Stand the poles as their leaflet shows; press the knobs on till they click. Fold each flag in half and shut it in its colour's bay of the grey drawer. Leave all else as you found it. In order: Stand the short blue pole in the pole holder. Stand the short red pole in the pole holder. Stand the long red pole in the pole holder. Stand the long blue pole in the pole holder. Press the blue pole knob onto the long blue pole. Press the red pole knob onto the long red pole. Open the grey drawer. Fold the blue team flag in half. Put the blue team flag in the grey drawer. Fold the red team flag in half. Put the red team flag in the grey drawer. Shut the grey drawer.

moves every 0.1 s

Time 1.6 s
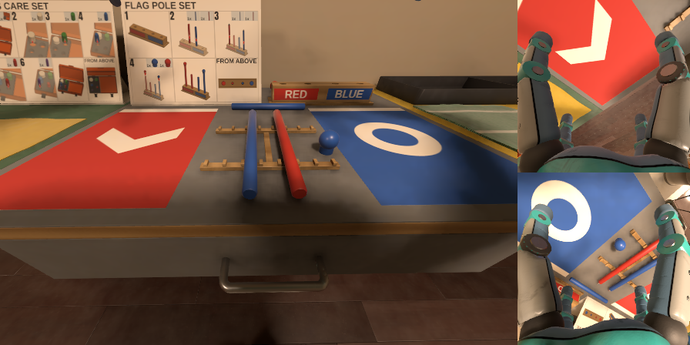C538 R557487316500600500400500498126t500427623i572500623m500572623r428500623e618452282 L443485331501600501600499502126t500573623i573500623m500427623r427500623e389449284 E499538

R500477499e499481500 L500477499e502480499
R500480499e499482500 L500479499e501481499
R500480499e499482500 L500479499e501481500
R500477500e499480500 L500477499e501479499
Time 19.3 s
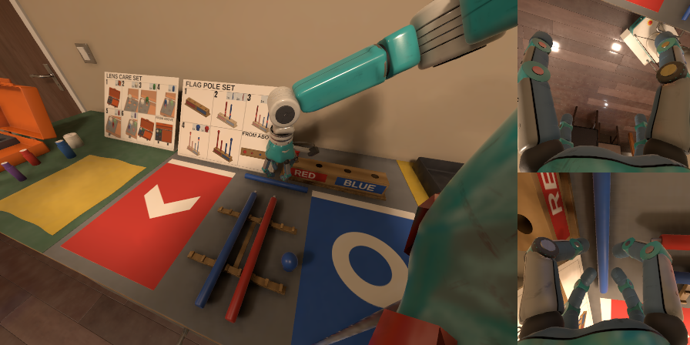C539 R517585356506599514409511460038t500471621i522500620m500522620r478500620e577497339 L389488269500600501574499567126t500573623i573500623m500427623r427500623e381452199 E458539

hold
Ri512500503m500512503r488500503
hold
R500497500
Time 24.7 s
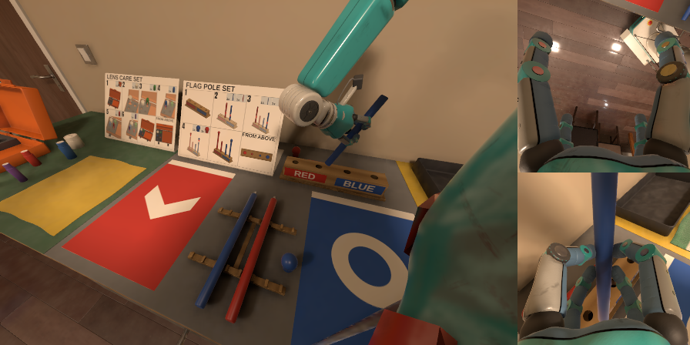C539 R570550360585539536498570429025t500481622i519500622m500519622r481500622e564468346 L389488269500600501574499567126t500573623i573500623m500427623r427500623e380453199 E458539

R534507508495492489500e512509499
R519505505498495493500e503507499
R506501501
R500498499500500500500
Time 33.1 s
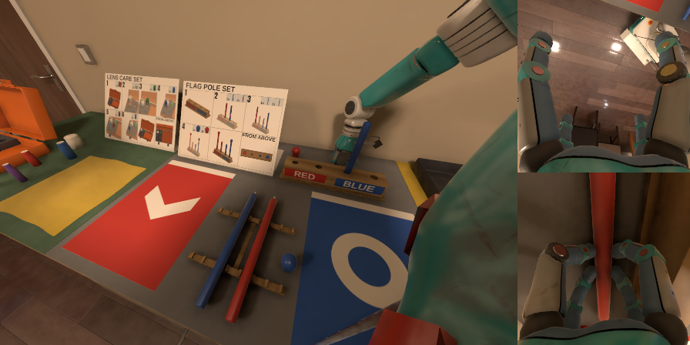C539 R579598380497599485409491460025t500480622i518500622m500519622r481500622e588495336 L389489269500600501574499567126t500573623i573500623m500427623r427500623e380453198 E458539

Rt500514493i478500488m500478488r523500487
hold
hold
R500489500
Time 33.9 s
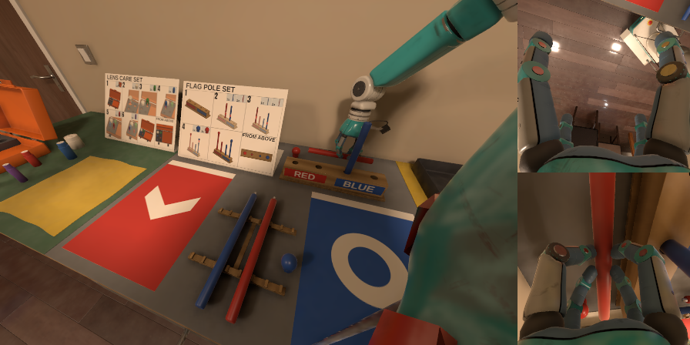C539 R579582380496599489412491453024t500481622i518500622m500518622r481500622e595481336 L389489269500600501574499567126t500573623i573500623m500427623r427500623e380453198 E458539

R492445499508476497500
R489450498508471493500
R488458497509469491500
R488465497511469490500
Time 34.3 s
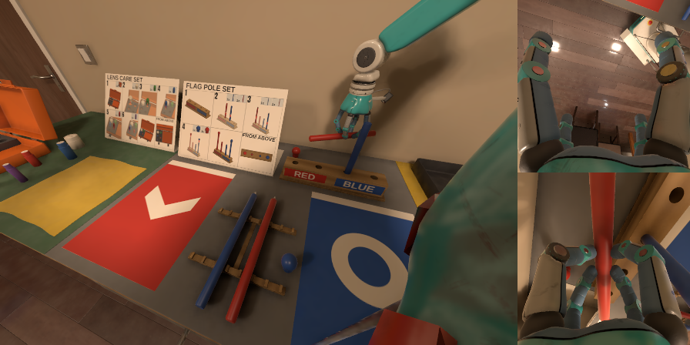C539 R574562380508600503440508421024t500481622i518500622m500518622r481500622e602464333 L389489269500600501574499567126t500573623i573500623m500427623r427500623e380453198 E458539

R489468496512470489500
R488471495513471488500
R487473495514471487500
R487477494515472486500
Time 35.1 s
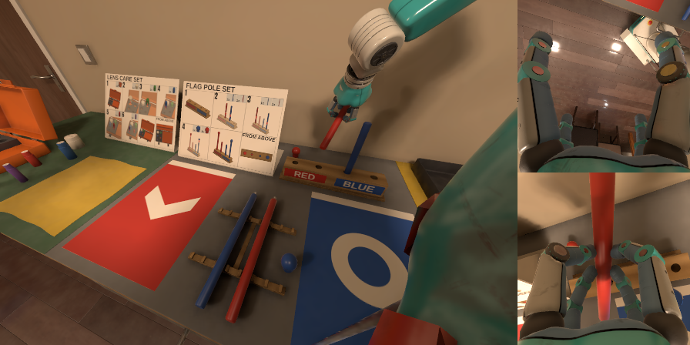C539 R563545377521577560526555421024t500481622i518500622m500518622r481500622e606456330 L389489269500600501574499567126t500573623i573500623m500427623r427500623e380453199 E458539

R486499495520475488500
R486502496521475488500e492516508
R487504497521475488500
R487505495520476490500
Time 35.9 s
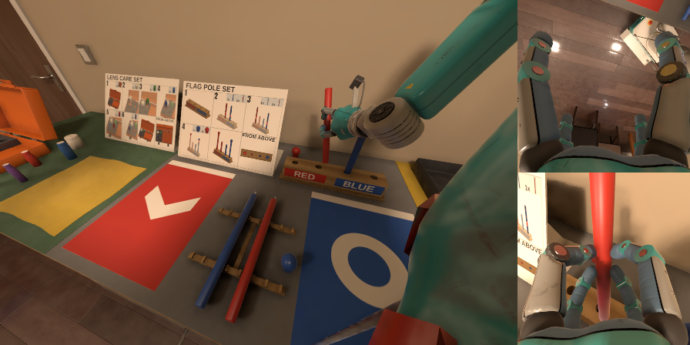C539 R553552373484536592575565488024t500481622i518500622m500518622r481500622e602472333 L389489269500600501574499567126t500573623i573500623m500427623r427500623e380453198 E458539

hold
R500499499
hold
R500500500
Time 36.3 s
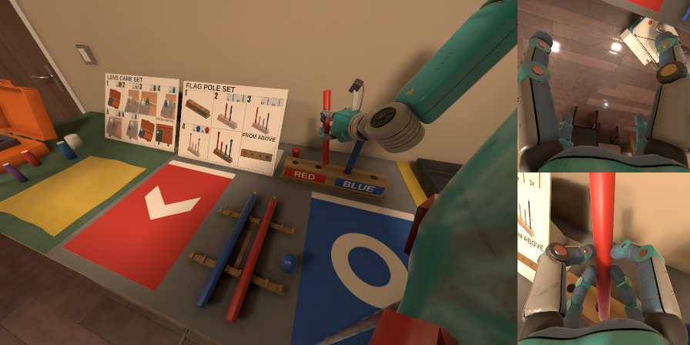C539 R553553372483535592576564489024t500481622i518500622m500518622r481500622e602474334 L389489269500600501574499567126t500573623i573500623m500427623r427500623e380453199 E458539

R498505503502500502500
R496511506502500504500
R497511506
R499508505
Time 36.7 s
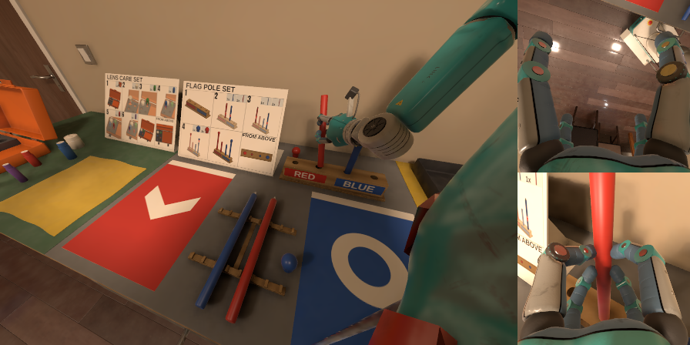C539 R552556375482533593574567490024t500481622i518500622m500518622r481500622e600478334 L389489269500600501574499567126t500573623i573500623m500427623r427500623e380453198 E458539

R499505504
R499504505501500500500
R499503505
R500502504501500500500
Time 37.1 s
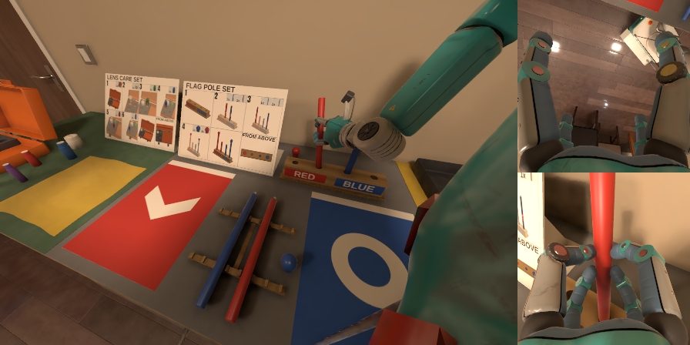C539 R551559377482532593573567491024t500481622i518500622m500518622r481500622e598480335 L389489269500600501574499567126t500573623i573500623m500427623r427500623e380453198 E458539

R502500495507500501500
R504500485515500503500
R505501480518500503500
R505501480517500503500
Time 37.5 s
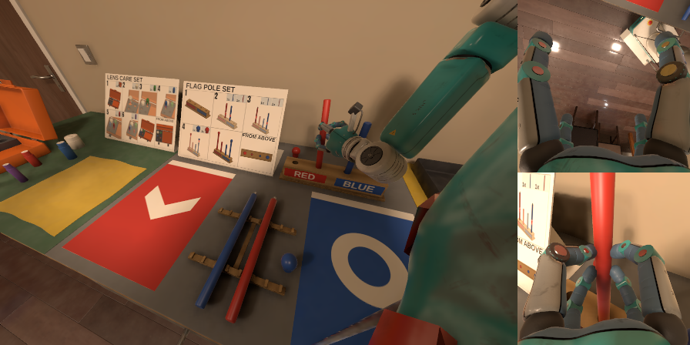C539 R552559371481513597571570505024t500481622i518500622m500518622r481500622e597488334 L389489269500600501574499567126t500573623i573500623m500427623r427500623e380453199 E458539

R504503482514500503500
R503507485512500503500
R502513491507500501500
R501517496503500500500e490518497
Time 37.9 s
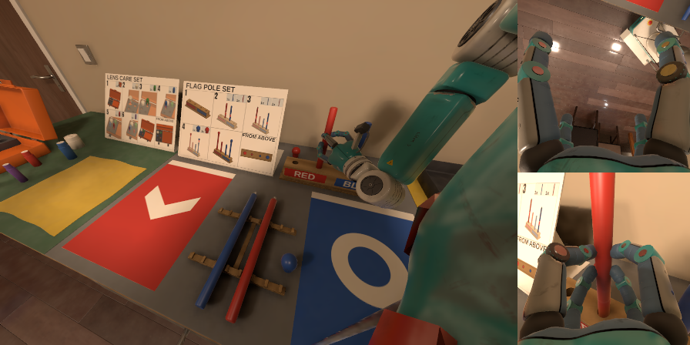C539 R553563366480498598569571515024t500481622i518500622m500518622r481500622e594499331 L389489269500600501574499567126t500573623i573500623m500427623r427500623e380453199 E458539

R500517499
R500515500i478500487m499478488r522500488
R501511500m499478488
R501506499m499478488
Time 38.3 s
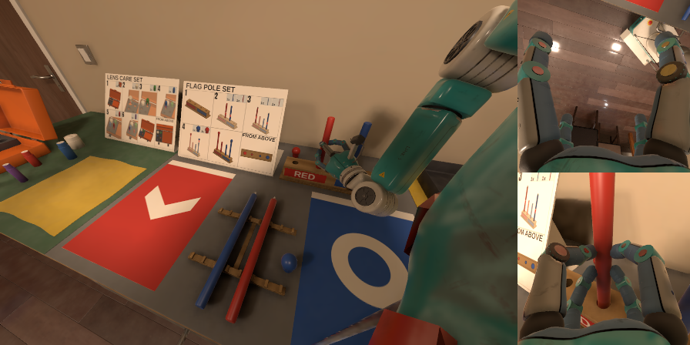C539 R553569366480498598569571515024t500481622i518500622m500518622r481500622e591505330 L389489269500600501574499567126t500573623i573500623m500427623r427500623e380453198 E458539

Rm499478488
Rm499478488
Rm499478488
Rm499478488
Rt500510496i483500491m499483492r517500492
Rt500503499i494500498m500494498r506500498
Rt500499500i501500500m500501500r499500500
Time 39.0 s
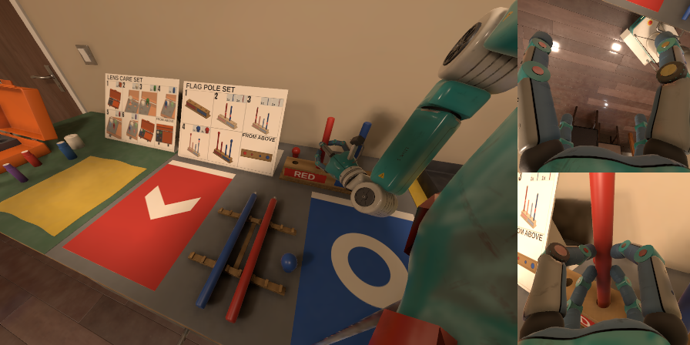C539 R553570366480498598569571516025t500480622i518500623m500519623r480500623e591505330 L389489269500600501574499567126t500573623i573500623m500427623r427500623e380453199 E458539

Rt500498500i502500500m500502500r498500500
Rt500498500i503500500m500503500r497500500
hold
hold
Rt500500499
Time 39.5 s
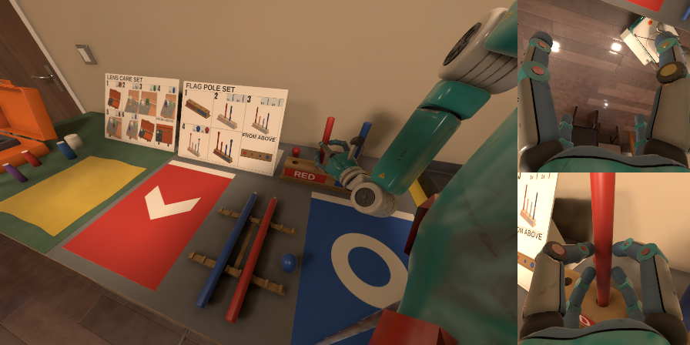C539 R553570366480498598569571515031t500478622i522500623m500522623r477500623e591506330 L389489269500600501574499567126t500573623i573500623m500427623r427500623e380453198 E458539

R501499497t500497500i503500500m500504500r497500500
R504499481t500490500i510500500m500510500r491500500e507505494
R506500462498500500500t500491501i510500500r491500500e518510485
R500500450488500500500e527507480
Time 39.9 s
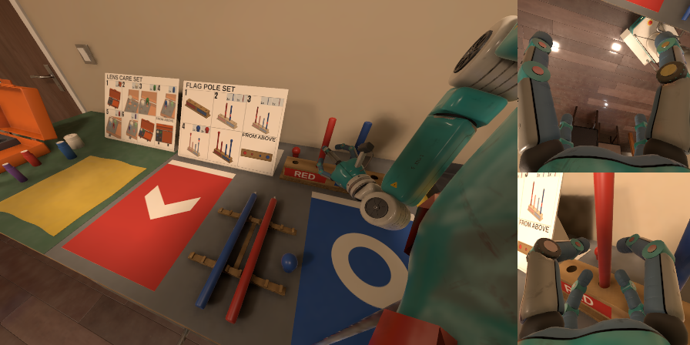C539 R555570355481502598569571512047t500469623i530500623m500530623r470500623e595507327 L389489269500600501574499567126t500573623i573500623m500427623r427500623e380453198 E458539

R489499447477501500500e522499487
R474499454470501501500t500498500i502500500m500502500
R462501462466500503500r499500500
R454503464465500504500
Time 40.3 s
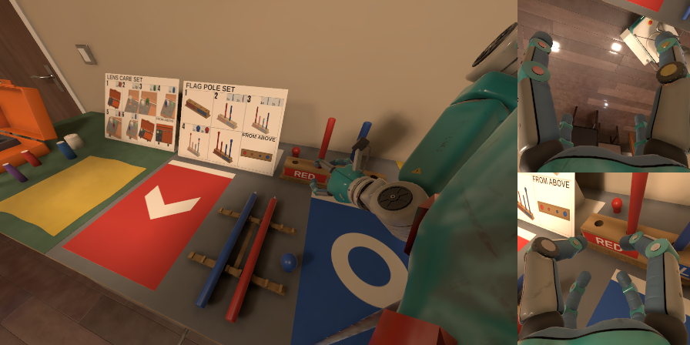C539 R544572338481539590568572483051t500468623i532500623m500532623r468500623e599506325 L389489269500600501574499567126t500573623i573500623m500427623r427500623e380453199 E458539

R451504462465502505500
R452506460465505505500
R453508460464506504500
R455508461464507503500
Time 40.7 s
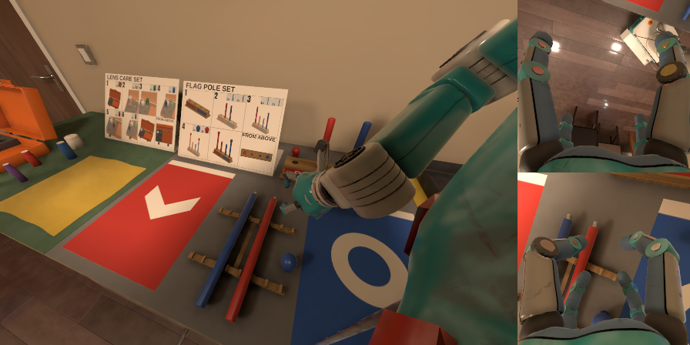C539 R521576319482582555559554440052t500467623i532500623m500533623r468500623e589510328 L389489269500600501574499567126t500573623i573500623m500427623r427500623e380453199 E458539

R457508462464509502500
R462507463466510502500
R467507464469510502500
R473511469477509500500
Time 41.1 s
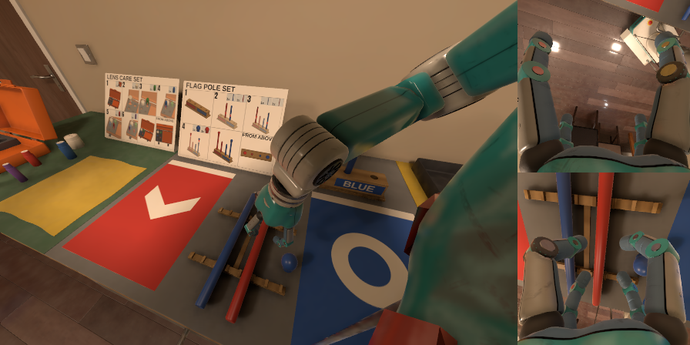C539 R505581303484598514547520414052t500467623i532500623m500533623r468500623e578516329 L389489269500600501574499567126t500573623i573500623m500427623r427500623e380453199 E458539

R478514476485507499500
R488509487493504499500
R497502495
hold
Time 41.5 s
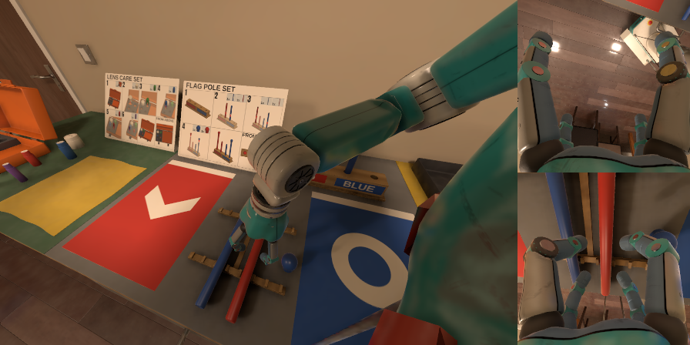C539 R500584298486599506543511410052t500467623i532500623m500533623r468500623e572520326 L389489269500600501574499567126t500573623i573500623m500427623r427500623e380453198 E458539

R501499500500500500500
hold
hold
hold
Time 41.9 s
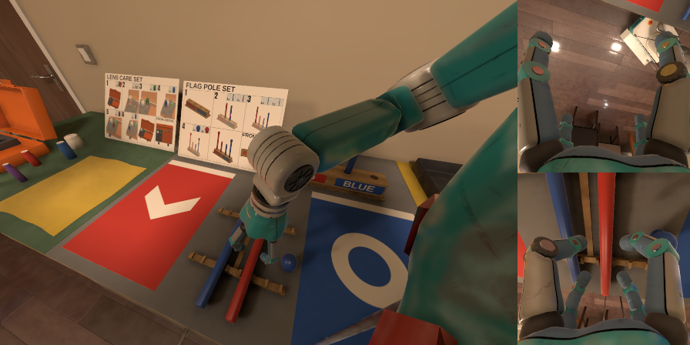C539 R500584298486599506543511410052t500467623i532500623m500533623r468500623e572520326 L389489269500600501574499567126t500573623i573500623m500427623r427500623e380453198 E458539

hold
hold
R501500499
hold
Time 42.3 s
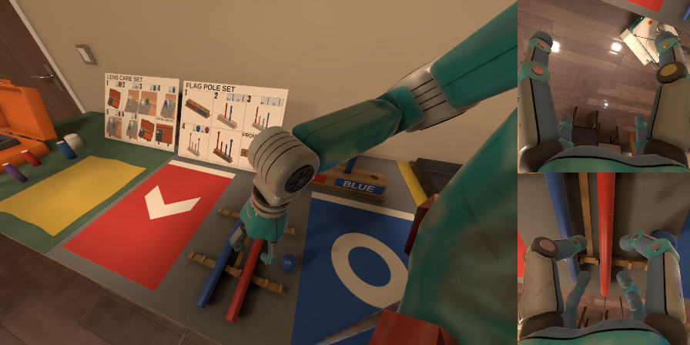C539 R500584298486599506543511410052t500467623i532500623m500533623r468500623e572520326 L389489269500600501574499567126t500573623i573500623m500427623r427500623e380453199 E458539

hold
R501499500
hold
hold
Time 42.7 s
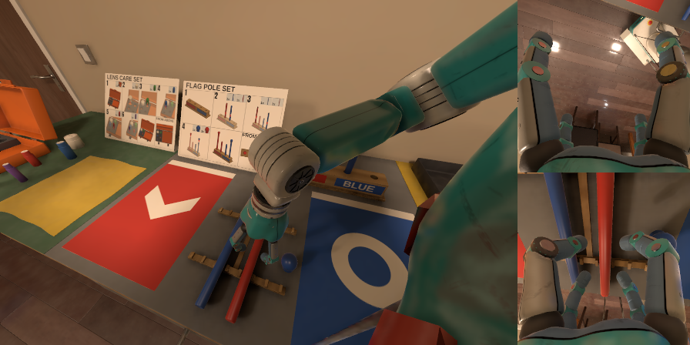C539 R500584298486599506543511410052t500467623i532500623m500533623r468500623e572520326 L389489269500600501574499567126t500573623i573500623m500427623r427500623e380453199 E458539

hold
R500509500t500501500i498500500m500498500r502500500
R499519500t500505499i491500498m500491498r509500498
R498522500t500504500i496500500m500496500r504500500
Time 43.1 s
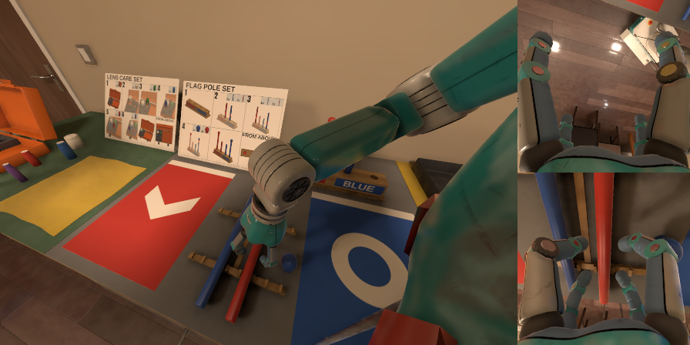C539 R500590298486599506543511410046t500469622i528500622m500529622r472500622e572522325 L389489269500600501574499567126t500573623i573500623m500427623r427500623e380453199 E458539

R497520500t500502500i500500501m500500501r500500501
R498517500t500505499i493500498m500493498r507500498
R499513500t500501501i500500501m500500501r500500501
Rt500504499i492500498m500493498r507500498
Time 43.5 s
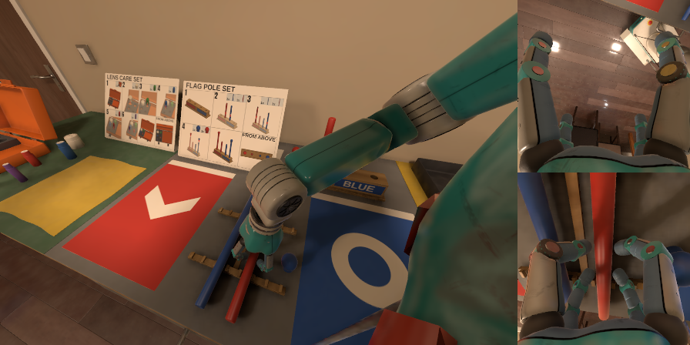C539 R499597298486599506543511410039t500473622i525500622m500526622r475500622e570524323 L389489269500600501574499567126t500573623i573500623m500427623r427500623e380453199 E458539

R500501500t500499501i503500501m500503501r497500501
hold
Rt500503501i497500501m500498501r502500501
Ri496500501m500497501r503500501
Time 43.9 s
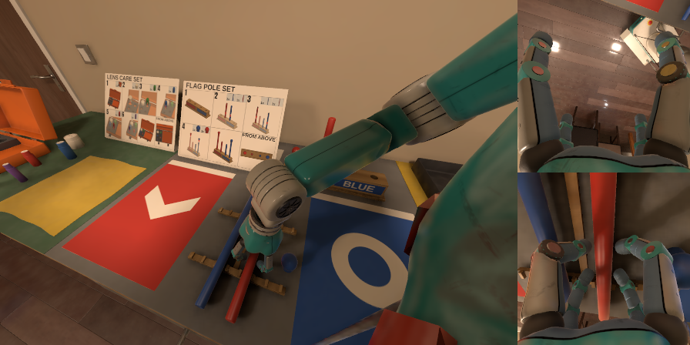C539 R499597298486599506543511410040t500473623i526500623m500527623r474500623e570524323 L389489269500600501574499567126t500573623i573500623m500427623r427500623e380453199 E458539

Rt500505500
Rt500505500i495500500m500495500r505500500
Rt500505500i494500500m500495500r505500500
Rt500503500i499500499m500495500r505500500
Rt500503499i494500498m500496499r504500499
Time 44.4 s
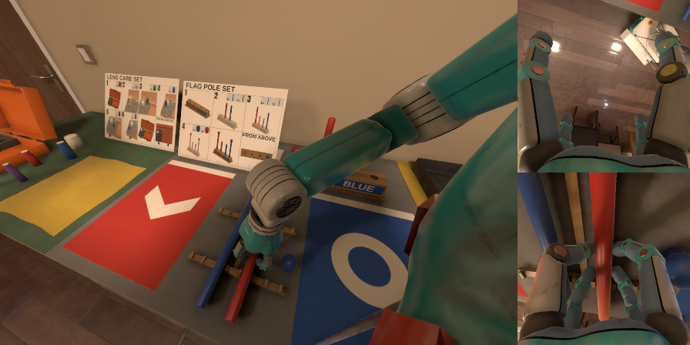C539 R499597298486599506543511410029t500479624i521500624m500522624r478500624e570524323 L389489269500600501574499567126t500573623i573500623m500427623r427500623e380453199 E458539

Rt500509496i485500493m500487494r514500494
Rt500516492i476500488m500478488r522500488
Rt500517491i475500486m500476486r524500486
Rm500478487
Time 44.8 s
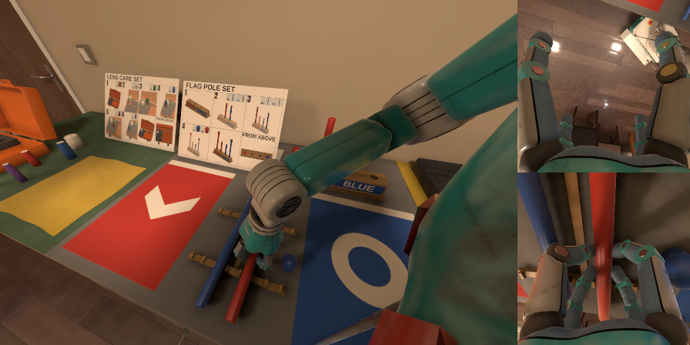C539 R499597298486599506543511410025t500481623i519500623m500519622r481500623e570524323 L389489269500600501574499567126t500573623i573500623m500427623r427500623e380453198 E458539

Rm500478488
Rr522500488
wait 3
R500498499
hold
hold
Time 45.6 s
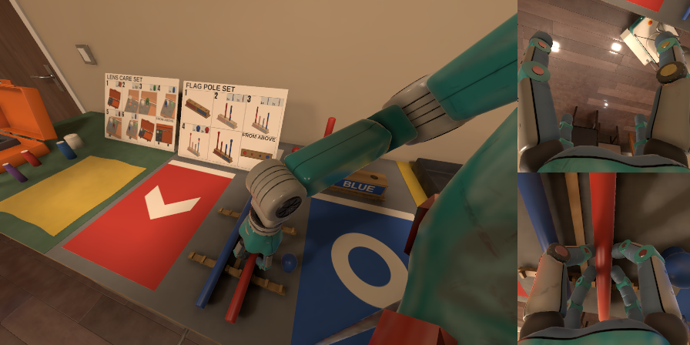C539 R499597298486599506543511410025t500481622i519500623m500519622r481500622e570524323 L389489269500600501574499567126t500573623i573500623m500427623r427500623e380453199 E458539

hold
R500488499
R501477501500499500500
R505468511501498501500
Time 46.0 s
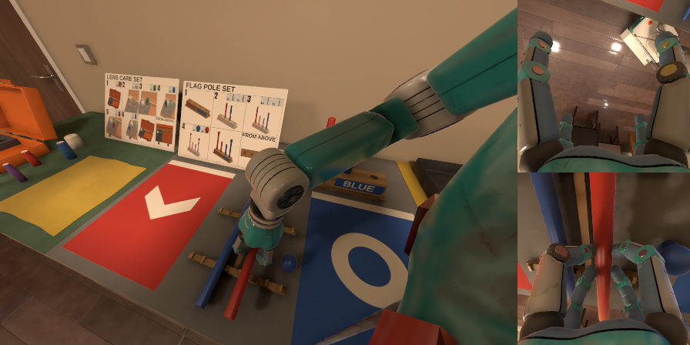C539 R499593299486599506543511410025t500481622i519500623m500519622r481500622e571523325 L389489269500600501574499567126t500573623i573500623m500427623r427500623e380453199 E458539

R510464524503496502500
R516466538506493504500
R521471548509491507500
R523475553513490510500
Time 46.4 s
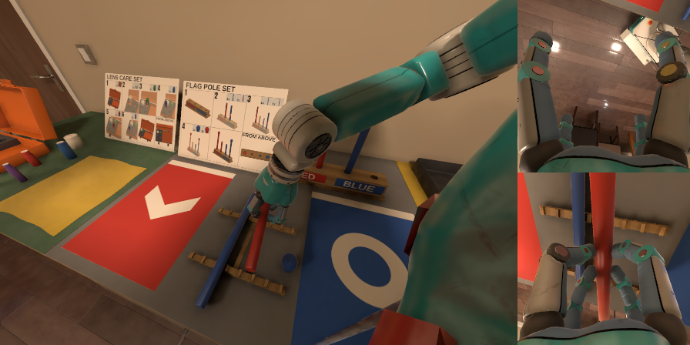C539 R505579314479597512550521416025t500481622i519500623m500519622r481500622e581508332 L389489269500600501574499567126t500573623i573500623m500427623r427500623e381453198 E458539

R524476553518490512500
R524474552524492510500
R524473551529495506500
R524473550532499500500
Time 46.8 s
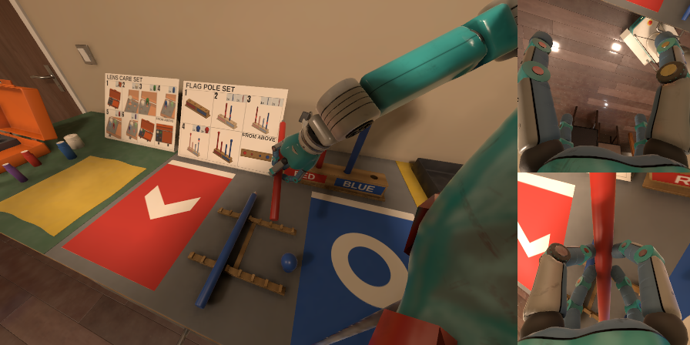C539 R516567340464582544555557439025t500481622i519500623m500519622r481500622e598493332 L389489269500600501574499567126t500573623i573500623m500427623r427500623e380453199 E458539

R524473550533503495500
R524473551533507491500
R524474551531510488500
R522477549528512485500
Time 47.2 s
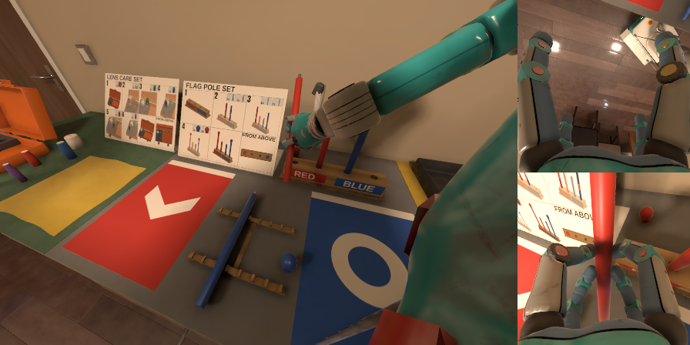C539 R527555363481557580560571464025t500481622i519500623m500519622r481500622e600491331 L389489269500600501574499567126t500573623i573500623m500427623r427500623e380453199 E458539

R520482547524514484500
R517492541520513485500
R514500533516510488500
R508502518509506493500
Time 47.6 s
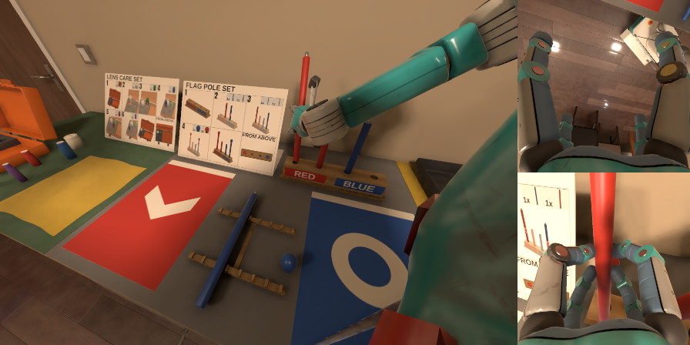C539 R534552379504536593568567471025t500481622i519500623m500519622r481500622e594496333 L389489269500600501574499567126t500573623i573500623m500427623r427500623e381453198 E458539

R504500505
hold
hold
R500504501501499500500
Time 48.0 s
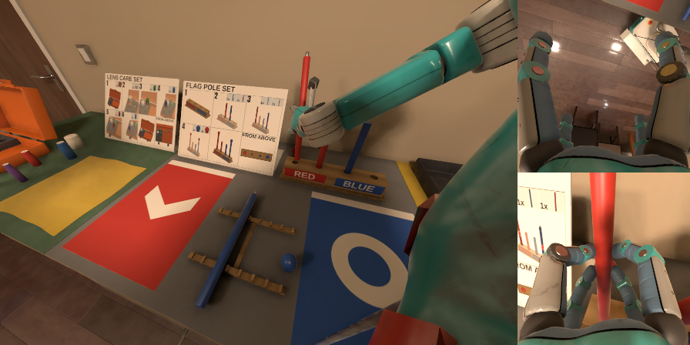C539 R535553380506533594569567472025t500481622i519500623m500519622r481500622e593497333 L389489269500600501574499567126t500573623i573500623m500427623r427500623e380453199 E458539

R500509503
R500510503i477499487m501479489r522499488
R500508504i477499487r522499488
R501506504i477499487r522499488
